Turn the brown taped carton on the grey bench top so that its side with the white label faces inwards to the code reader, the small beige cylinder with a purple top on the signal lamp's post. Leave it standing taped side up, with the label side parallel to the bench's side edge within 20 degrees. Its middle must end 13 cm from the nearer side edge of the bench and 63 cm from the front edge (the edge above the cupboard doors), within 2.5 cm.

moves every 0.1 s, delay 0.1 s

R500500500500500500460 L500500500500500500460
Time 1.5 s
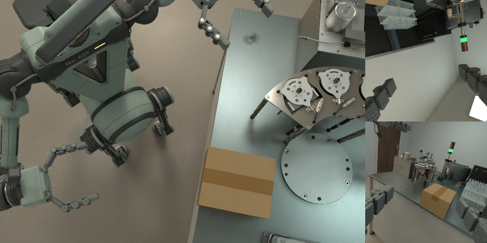C573 R442676273595507531531497405116e351746276 L533635342564507423577500564116e530673454

R504501499498499501460 L501501498502501500460
R511501496495499502460 L501503494504501499460
R520502492491498504500 L503506489508502498500
R529504489487497506460 L504510485512504498460
R535506487485496507460 L505514482514505498460
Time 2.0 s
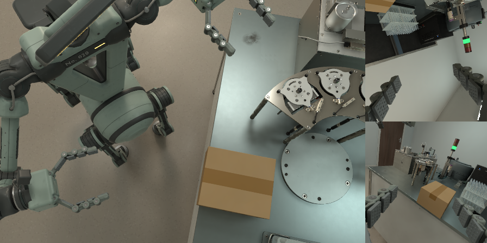C573 R449676271593514533534489407100e353743272 L534637339562513423579493562094e527669455

R537507486484496507460 L505516481515504498460
R537507486484497507460 L505517480515504498460
R537507486484497507460 L505519480515505497460
R538508486484497507460e532479486 L506522481515505497460
R538509486483497506465e533480489 L506523481514505498471
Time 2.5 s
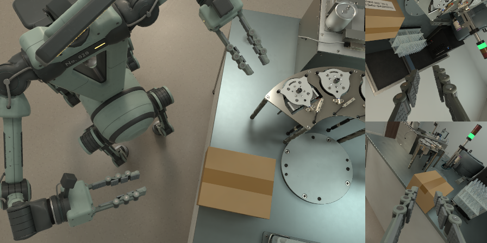C573 R470680263587536532544467417027e368729260 L537646328557533425582473550021e522653454

R538509485483496506500 L505524481514505498500
R537510485484496507500 L505526481515505498500
R538510485484497507500 L505528481515505497500
R537511486484497507500 L505529481514505497500
R537511486483497507500 L506529481514504498500
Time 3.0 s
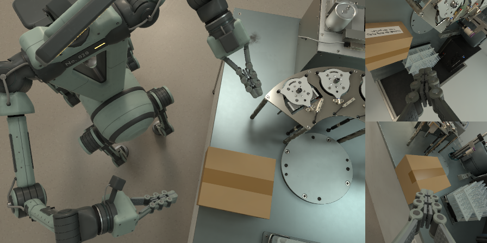C573 R491686256579556525556450434000e386716255 L540661317552552432585458533000e520639444

R537511486483497506500 L505530481514504498500
R536511486483496506500 L505531482515505498500
R535512486484496507500 L505532483515505498500
R534512487484497507500 L505533483514505497500e507492466
R533512487483497506500 L504533484514505497500e516502464
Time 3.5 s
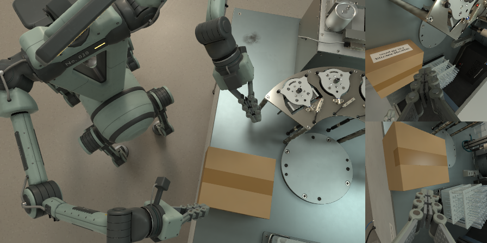C573 R511692249569571511568441457000e402703256 L543678307549568445585449512000e520628427

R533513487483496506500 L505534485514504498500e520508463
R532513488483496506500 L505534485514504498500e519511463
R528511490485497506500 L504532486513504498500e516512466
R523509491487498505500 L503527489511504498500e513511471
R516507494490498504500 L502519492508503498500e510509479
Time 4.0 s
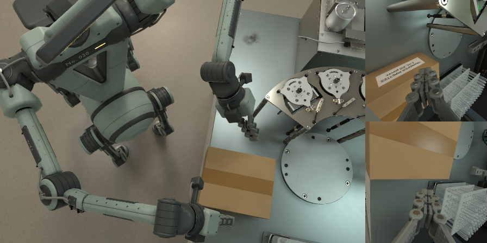C573 R528699242560580493577440480000e417693261 L546696299548579462583445491000e529631406

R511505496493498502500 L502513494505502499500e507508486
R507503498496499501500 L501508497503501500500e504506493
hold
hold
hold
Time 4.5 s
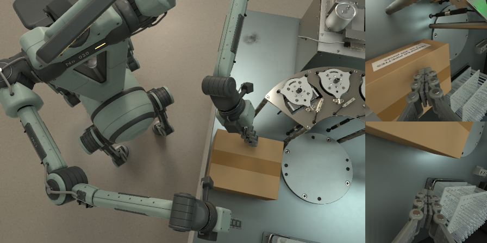C573 R532701241557581487580441487000e422690264 L547702297548581467582445485000e533635399

hold
hold
R499499507 L499498508
R499498515 L498497516
R498497523 L498496523501500500500
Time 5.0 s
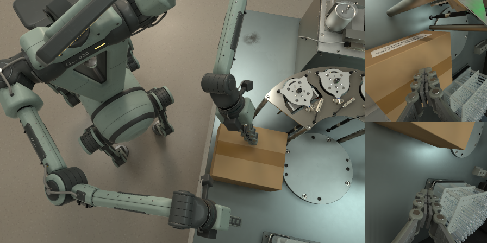C573 R532701243558581487580441487000e422690264 L546701299548581466582445485000e533635401

R497498527501499499500 L498496527502499500500
R497501529504498499500 L497498530504498499500
R498504528506497499500e500513501 L497502529506496499500
R499512524508495498500 L499511523510494499500e498495496
R500521519510494498500 L499520516512493498500e496492481
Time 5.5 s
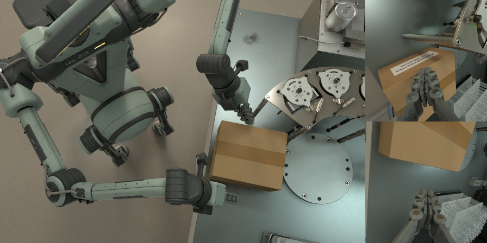C573 R530701258560580493579440486000e420695263 L545700314550582474582445485000e532636412

R500526513509495498500 L498525507511494498500e497493474
R501524511506497498500 L498524500508495499500e502500473
R502518512503498499500 L498518493e507507477
R503511512 L498511490e505507484
R502504511 L498505491e503504489
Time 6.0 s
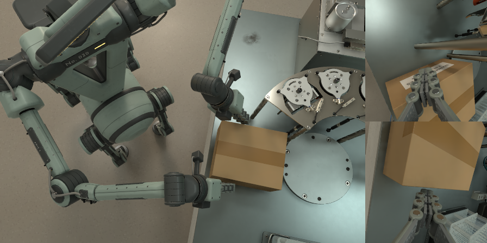C573 R530713265562578507578439485000e418706264 L544712315553584490583446484000e533635400

R501501508 L498501493e503505493
R502500506 Le503504497
R502500506
hold
hold
R499500507501501500500 L500499497501503500500
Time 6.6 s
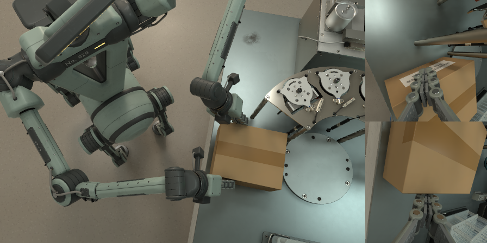C573 R531713267562578505578440484000e419707264 L543713313553584490583446484000e535637397

R495500508502503501500 L501499497502506501500
R490500510503506502500 L503499497504509501500
R487500511505509502500 L504499496506512501500
R486500513505511501500 L505498495507514501500
R486500514505511501500 L506498494508515501500
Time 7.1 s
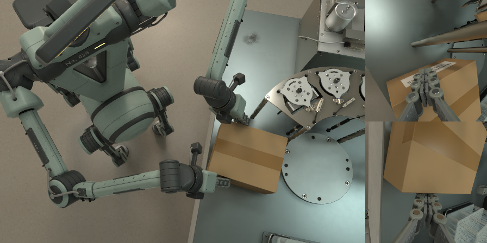C573 R526713269561580500577442474000e416708263 L544712313551586489580449470000e535638399

R486500515506512502500 L507498493508516501500
R488500515507513502500 L507498492507516501500
R490500515506513501500 L507498491507516500500
R491500515506513501500 L508498490507517499500
R492500515507513500500 L508498488506517499500e503505496
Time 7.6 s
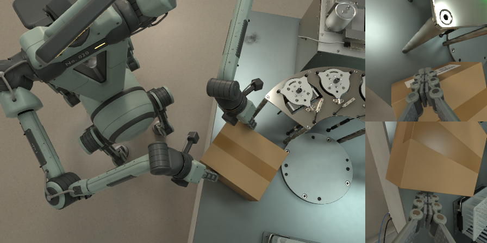C573 R518713273557581491568447450000e413710262 L549712311546588489568457441000e537640399

R495500515507513500500 L509498487506517498500e503505495
R497500515507514499500 L510498486506517498500
R498500515507514499500 L510497485506517498500
R500500515506514498500 L510497484505517497500
R502500514506515498500e509497504 L510498483504517497500
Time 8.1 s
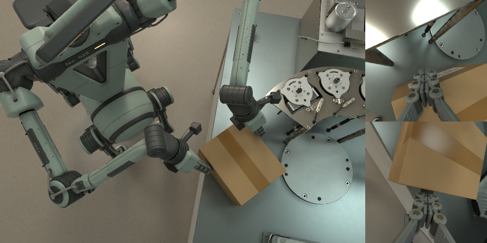C573 R514713279553583484551454427000e416711263 L556712305544589487545465418000e538642397

R504500514507515498500e508492502 L510498481504518497500
R506500514507515497500e507489501 L510498480504518497500
R508500513506515497500e509488502 L511498479504518497500
R511500512506515496500e512491505 L511499479503517497500
R513500511506516496500e513491506 L511499478503517496500
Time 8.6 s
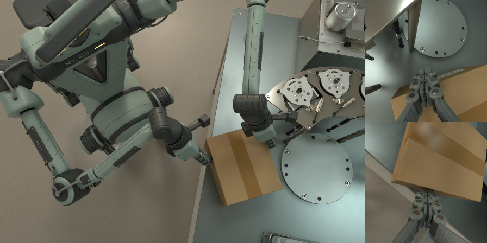C573 R515714285550583477525461411000e420707265 L563711296544588481514472405000e539644392

R514500511505516495500e513489506 L511499477502518496500
R516500510505515495500e513492507 L510499477502517497500
R516500507505515495500 L511499479501516497500
R515500506504513496500e513493508 L509500481501514498500
R513500505502510496500e508488504 L506499485501511498500
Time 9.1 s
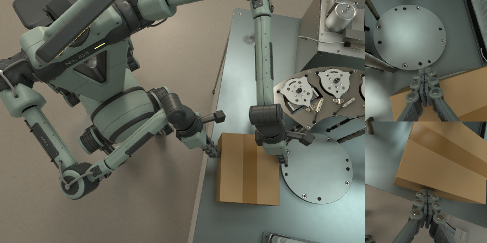C573 R521714290548582470494470405000e427702269 L571711285542586472483477404000e540647386

R510500502501507497500e507491504 L504500489500508498500
R507500501501504498500e504498503 L502500493500506499500
R505500501501502498500e503499502 L500500497
hold
hold
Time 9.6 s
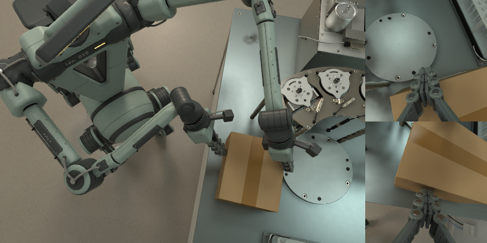C573 R526714292547582467481473406000e431699271 L574711280540586468470479407000e540648383

hold
R498499500 L502498499
R493497501 L504494499
R487494503e492492493 L504487501
R482491505500500500540e487485489 L500480504499500500540
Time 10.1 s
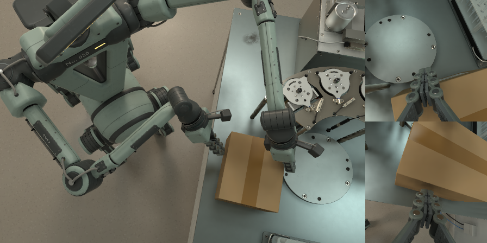C573 R523713292548581467481473406000e430699270 L575709279540586467470479407000e540649383

R477488507502499499540e487489490 L495474507498501499540
R474486508503498499540e483489488 L491470508498501499540
R473485509503497498540e479486486 L487468509497501499540
R472484509503497498540e477482485 L484468510497501499540
R472484510504497498540e477481488 L481470510497501499540
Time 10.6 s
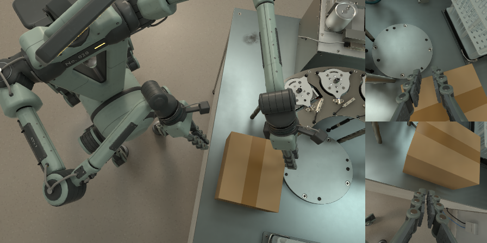C573 R510706297552581472483477404010e421692263 L570694283541584463468475409029e539644390

R473484510504497498540e479486490 L478472509498501499540
R473486509503498499540e484493493 L475475509498500500540
R476487508502498500540e484491493 L472478508498500500540
R481489506502499500540e483483494 L471483505499500500538
R485491505501499500540e487485496 L472487503
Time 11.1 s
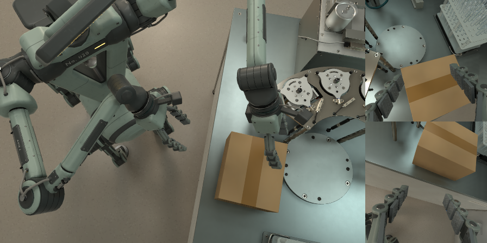C573 R496698301556580478487482402080e410685258 L557679288541581459466471410099e536639398

R490495503501499500529 L479492502
R494497502 L487496501500501500500
L493500500
hold
hold
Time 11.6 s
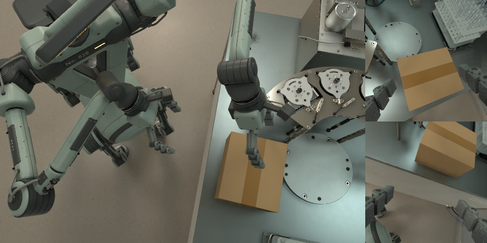C573 R491696302556580480488484402116e406681256 L548676289541581458466471411116e533635398

hold
hold
hold
hold
hold
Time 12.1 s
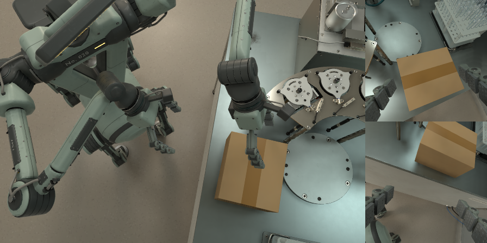C573 R492696302556580480488484402116e406681256 L548676289541581458466471411116e533635398

hold
hold
hold
hold
hold
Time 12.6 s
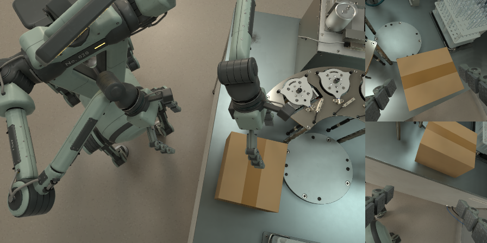C573 R492696302556580480488484402116e406681256 L548676289541581458466471411116e533635398

done
